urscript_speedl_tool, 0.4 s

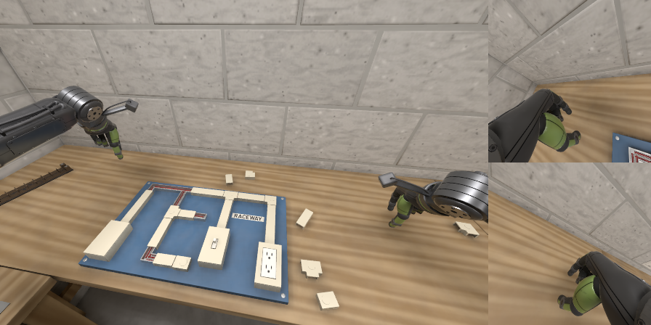R 406 419 324, 1 100 4, 46 -4 88, 27, tips 15 18 124, 16 76 125, 6 44 74, -10 40 66, -21 39 60. L -422 346 528, 0 100 0, 52 0 -86, 22, tips 15 -21 124, 15 -73 125, 6 -43 74, -10 -40 66, -21 -39 59. Base. Camera 497, 0 60 80, 100 0 0

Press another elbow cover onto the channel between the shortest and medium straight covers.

speedl(in_tool([-0.237, 0.131, 0.010, -0.03, -0.05, 1.09]), a=5) # right
rq_move(183) # right
set_thumb([0.000, 0.000, 0.000]) # right
set_index([0.000, 0.000, 0.000]) # right
set_middle([0.000, 0.000, 0.000]) # right
set_ring([0.000, 0.000, 0.000]) # right
set_little([0.000, 0.000, 0.000]) # right
speedl(in_tool([0.000, 0.000, 0.000, 0.00, 0.00, 0.00]), a=5) # left
rq_move(197) # left
set_thumb([0.000, 0.000, 0.000]) # left
set_index([0.000, 0.000, 0.000]) # left
set_middle([0.000, 0.000, 0.000]) # left
set_ring([0.000, 0.000, 0.000]) # left
set_little([0.000, 0.000, 0.000]) # left
set_base([0.000, 0.000, 0.000])
